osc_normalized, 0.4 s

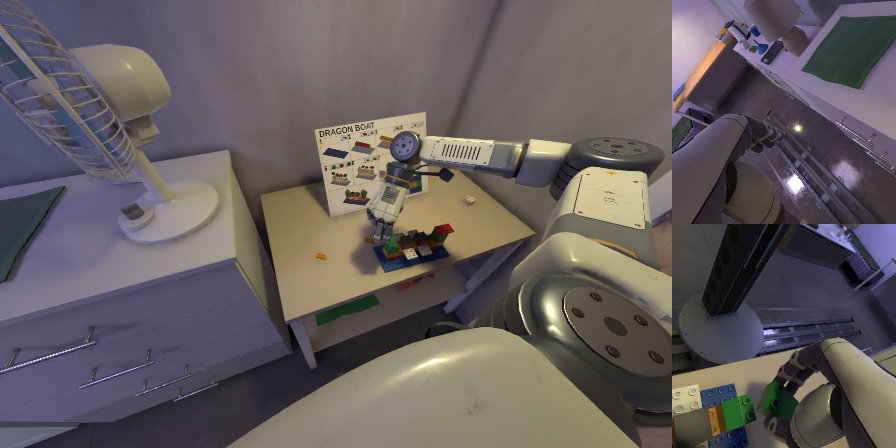R 395 -349 125, 0 0 -100, -53 85 0, 26, tips 15 26 124, 24 67 125, 6 67 125, -10 42 56, -22 42 51. L 323 242 522, -5 4 -100, -45 -89 -2, 96, tips 15 12 123, 21 -106 124, 4 -106 125, -13 -107 122, -28 -104 102. Base. Head -29 48. Camera 119 -39 600, 58 -33 -74, -49 -87 0

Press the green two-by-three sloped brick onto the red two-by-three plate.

[-0.038, -0.138, 0.076, -0.003, -0.002, -0.451, 0.76, 0.000, 0.000, 0.000, 0.000, 0.000, 0.000, 0.000, 0.000, 0.000, 0.000, 0.000, 0.000, 0.000, 0.000, 0.000, 0.000, 0.000, 0.000, 0.000, 0.000, 0.000, -1.00, 0.000, 0.000, 0.000, 0.000, 0.000, 0.000, 0.000, 0.000, 0.000, 0.000, 0.000, 0.000, 0.000, 0.000, 0.000, 0.000, 0.000, 0.000, 0.000, 0.000]
